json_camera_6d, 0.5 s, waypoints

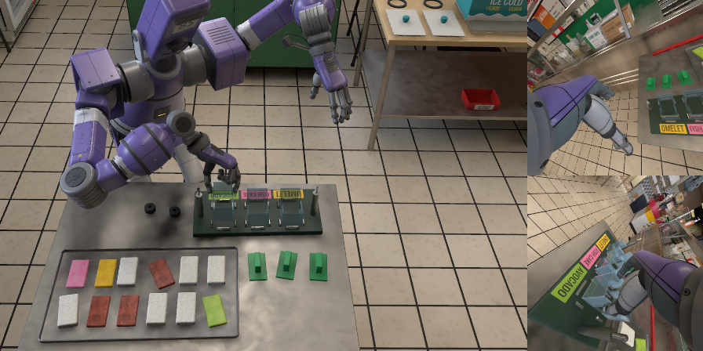R -112 37 1523, -1 92 39, 100 -2 6, 34, tips 16 13 125, 15 79 125, 6 45 63, -10 43 56. L 162 -181 1456, -3 71 70, -50 -62 61, 96, tips 15 12 123, 21 -106 124, 4 -106 125, -13 -107 122. Base. Camera 2019, 3 -71 -70
{"right": {"position": [-0.112, 0.037, 1.523], "rotation": [-0.058, -0.387, 0.920, 0.998, -0.017, 0.056], "gripper": 0.034, "thumb": [0.016, 0.013, 0.125], "index": [0.015, 0.079, 0.125], "middle": [0.006, 0.045, 0.063], "ring": [-0.010, 0.043, 0.056]}, "left": {"position": [0.162, -0.181, 1.456], "rotation": [-0.867, 0.332, -0.371, -0.497, -0.617, 0.610], "gripper": 0.096, "thumb": [0.015, 0.012, 0.123], "index": [0.021, -0.106, 0.124], "middle": [0.004, -0.106, 0.125], "ring": [-0.013, -0.107, 0.122]}, "base": [0.000, 0.000, 0.000]}

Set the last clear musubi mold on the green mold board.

{"right": {"position": [-0.111, 0.041, 1.528], "rotation": [-0.062, -0.384, 0.921, 0.998, -0.017, 0.060], "gripper": 0.019, "thumb": [0.017, 0.028, 0.123], "index": [0.017, 0.063, 0.123], "middle": [0.006, 0.045, 0.063], "ring": [-0.010, 0.044, 0.056]}, "left": {"position": [0.162, -0.180, 1.456], "rotation": [-0.867, 0.333, -0.371, -0.497, -0.617, 0.610], "gripper": 0.096, "thumb": [0.015, 0.012, 0.123], "index": [0.021, -0.106, 0.124], "middle": [0.004, -0.106, 0.125], "ring": [-0.013, -0.107, 0.122]}, "base": [0.000, 0.000, 0.000]}
